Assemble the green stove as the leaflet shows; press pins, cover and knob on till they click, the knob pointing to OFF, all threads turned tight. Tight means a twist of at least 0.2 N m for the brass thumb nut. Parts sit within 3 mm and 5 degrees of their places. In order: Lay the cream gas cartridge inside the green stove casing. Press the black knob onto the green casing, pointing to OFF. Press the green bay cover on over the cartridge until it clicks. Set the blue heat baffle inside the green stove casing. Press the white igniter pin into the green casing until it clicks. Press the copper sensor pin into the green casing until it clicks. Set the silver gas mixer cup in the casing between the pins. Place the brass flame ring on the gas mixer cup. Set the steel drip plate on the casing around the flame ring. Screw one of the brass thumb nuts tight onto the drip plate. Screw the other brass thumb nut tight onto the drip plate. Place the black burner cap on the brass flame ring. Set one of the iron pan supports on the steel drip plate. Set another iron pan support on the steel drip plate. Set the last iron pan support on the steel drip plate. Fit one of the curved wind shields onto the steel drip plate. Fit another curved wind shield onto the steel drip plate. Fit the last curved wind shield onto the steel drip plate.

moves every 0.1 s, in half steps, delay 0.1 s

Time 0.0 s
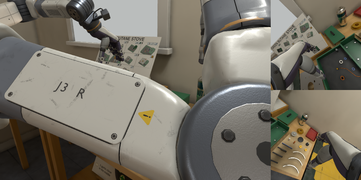C520 R545517357500600500566500576096t515488623i521606624m504606625r487607622l472604602e520524278 L476534438500600500435500424096t515512623i521394624m504394625r487393622l472396602e388482462

hold
R500494500 L500494500
R500480500e501482501 L500480500e500482500
R500464500e501464501 L500464500e500464500
R500454500e500454500 L500454500e500454500
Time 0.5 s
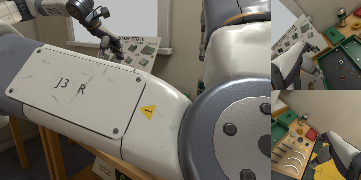C520 R545514357500600500565500576096t515488623i521606624m504606625r487607622l472604602e520520278 L476531438500600500435500424096t515512623i521394624m504394625r487393622l472396602e388479462

R499458499e499456499 L500458500e500456500
R500472500e497468497 L500472500e501468501
hold
hold
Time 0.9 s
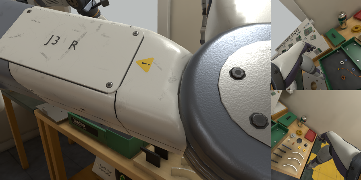C520 R545507357500600500566500576096t515488623i521606624m504606625r487607622l472604602e520514278 L476525438500600500435500424096t515512623i521394624m504394625r487393622l472396602e388473462

hold
hold
hold
hold
B500498509
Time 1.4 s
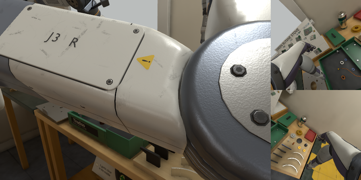C520 R545508357500600500565500576096t515488623i521606624m504606625r487607622l472604602e520514278 L476525438500600500435500424096t515512623i521394624m504394625r487393622l472396602e388472462

B500494525
B500489542
B500486555
B499485562
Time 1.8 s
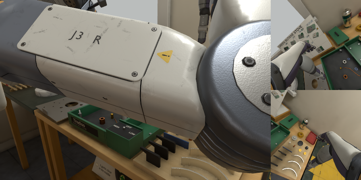C520 R545508366500600500560500580096t515488623i521606624m504606625r487607622l472604602e525514285 L471525442500600500440500420096t515512623i521394624m504394625r487393622l472396602e381472460

B498485562
B498487553
B498490540
B498495522
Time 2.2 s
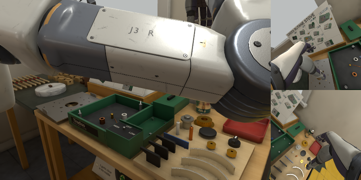C520 R541508390500600500544501590096t515488623i521606624m504606625r487607622l472604602e538514309 L454525451500600500456500410096t515512623i521394624m504394625r487393622l472396602e361472451

hold
hold
hold
hold
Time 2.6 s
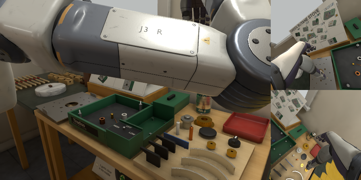C520 R540508393500600500542500591096t515488623i521606624m504606625r487607622l472604602e539514310 L452525451500600500458500409096t515512623i521394624m504394625r487393622l472396602e360472450

hold
hold
E492498
E471494
E447490
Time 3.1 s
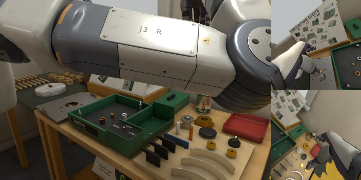C520 R540508393500600500542500591096t515488623i521606624m504606625r487607622l472604602e539514310 L452525451500600500458500409096t515512623i521394624m504394625r487393622l472396602e360472450

E436488
E448490
hold
hold
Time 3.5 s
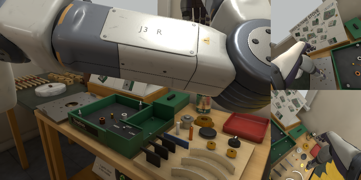C520 R540508393500600500542500591096t515488623i521606624m504606625r487607622l472604602e539514310 L452525451500600500458500409096t515512623i521394624m504394625r487393622l472396602e360472450

hold
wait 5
Li501500500r500513502l500503502
Li502500500m501500500r501546492l502524507
Lm502500500r502561468l506556494
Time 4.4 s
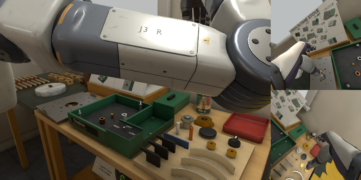C520 R540508393500600500542500591096t515488623i521606624m504606625r487607622l472604602e539514310 L452525451500600500458500409096t515512623i521394624m504394625r487396622l472396603e360472450

Li502500500r502551450l507562465
Lr501521455l504540454
Lr501505474l502511463
Ll501499487
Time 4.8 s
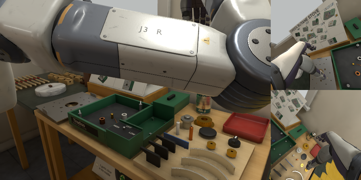C520 R540508393500600500542500591096t515488623i521606624m504606625r487607622l472604602e539514310 L452525451500600500458500409096t515512623i524395624m506394625r490460577l479463576e360472450

Ll500498496
Lr500500498l500499498
Ri501500500r500487501l500497502 Ll500500498
Ri502500500m501500500r500460494l502476507
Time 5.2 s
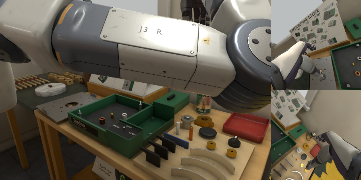C520 R540508393500600500542500591096t515488623i521606624m504606625r487606622l472604602e539514310 L452525451500600500458500409096t515512623i524395624m506394625r490460566l478461561e360472450

Rm502500500r502439468l506444494
Ri502500500m502500500r503448451l507438465
Rr502474452l505460454
Rr501495473l502489463
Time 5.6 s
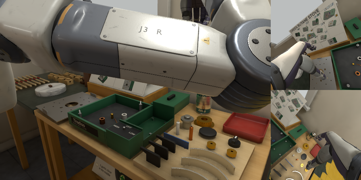C520 R540508393500600500542500591096t515488623i523605624m506606625r490541584l478541586e539514310 L452525451500600500458500409096t515512623i524395624m506394625r490460566l479461560e360472450

Rr500500490l500501487
Rt500502501i500497501m500498500r500500497l500502494 Lt500498501i500503501m500502500
R507516510504516507500t500505501i500495501m500495500e498490484 L486510503500508500500t500488501i500515501m500512500
R516536524511538520500e497494475 L469526506500518500500t500489501
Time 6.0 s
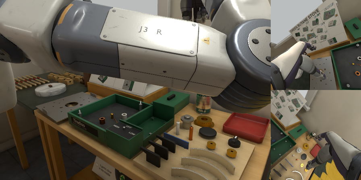C520 R540508393499600500542500591096t515489623i524604625m506605625r490540566l478539561e539514310 L452525451500600500458500409096t515511623i524396625m506395625r490460566l479461560e360472450

R524558538520560528500t500505501m500499500 L452540509500526500500t500486501i500511500m500512500
R529572545529574531500t500501500m500498500 L445544510500530500500t500488500i500510500m500512500
R530580549536582529500 L439548510500534500500t500488500i500511500m500512500
R530582549541582527500e475584512 L436552510500536500500t500488500i500511500m500512500
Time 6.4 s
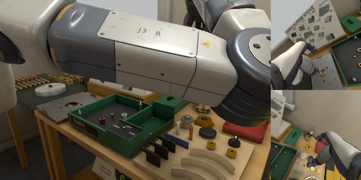C520 R545519401484597518575500566092t515494624i524600625m506602625r490540566l478539559e537516306 L443532453500600500443500418066t515494625i524414626m506412625r490460566l479461560e349477451

R527582549544582521500e468602524 L431554510500538500500t500489500i500511500m500512500
R526584548547584515500e458608531 L431554513500538500500t500490500i500512500m500512500
R523584551547586507500 L431556513499540499500t500491500i500511500m500512500
R522584552548586502500 L431556513499540499500t500491500m500505500
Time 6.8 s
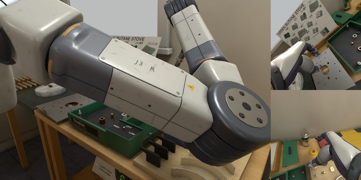C520 R550535412492584553599500516092t515493624i524600625m506600625r490540566l478539559e532534309 L429543455500600501424500435038t515481625i524428626m506427625r490460566l479461560e330485449

R522586555548584494500 L431556513500538500500t500497500m500505500
R525588558545580488500 L434554513500538500500t500496500
R533588558535564487500e431572581 L438550512500536500500t500495499i500503499m500504499l500500499e439514468
R546584556523544489500e454542570 L444544512500532500500t500499500i500501500m501501500
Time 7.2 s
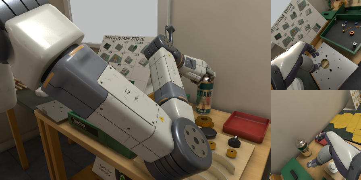C520 R557551423529564571592501462092t515493624i524600625m506600625r490540566l478539559e518555321 L416554457500600500409500457027t515475625i524433626m506433625r490460566l479461560e314492443

R553572546510524493500 L452536509500526500500t500499500
R553558538 L460532506500522500500i500499500l501500500
R538536524 L473522504500516500500t500499500
R517516511 L487510502
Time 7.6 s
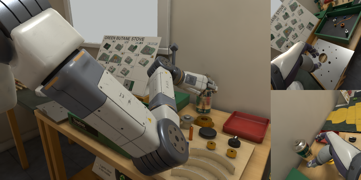C520 R567564432542558570586500449092t515493624i524600625m506600625r490540566l478539559e512560332 L407561459501600500404501474024t515473625i524434625m507433625r490460566l479461559e305494438

hold
hold
L500500500
R504502504t500504501i500496500
R511514520501500499500t500518502i499492501m500492500r500500499l501500499
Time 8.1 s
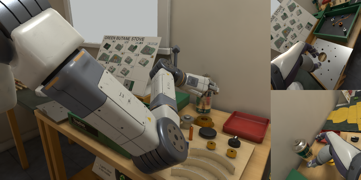C520 R568566432542558570586500449092t515493624i524600625m506600625r490540566l478539559e511560333 L406561459501600500403501476024t515473624i524434625m507433625r490460566l479461559e304495437

R519526532t500505500i500496500m500495500r500501500l501500500
R522532538t500519501i499492501m500490500r500501499l500500499
R520530534t500494499i500501500m501500500
R519526532m500501500r500500501l500500501e499490533
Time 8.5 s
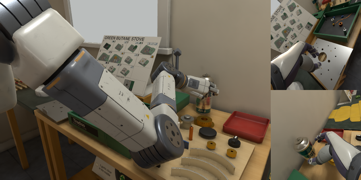C520 R571570438542557570586500449074t515504625i523594626m506594625r490540565l479539559e510560338 L406561459501600500403501475024t515473624i524434625m507433625r490460566l479461559e304495437

R519526530i501504499e500490531
R519522530
R514520525
R509512514
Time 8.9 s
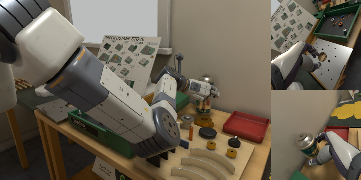C520 R574575444542557570586500449081t515499625i524595626m506595625r490540566l479539560e510559344 L406561459501600500403501475024t515473624i524434625m507433625r490460566l479461559e304495437

hold
R500500500
hold
Rt500501500i500497500m500498500
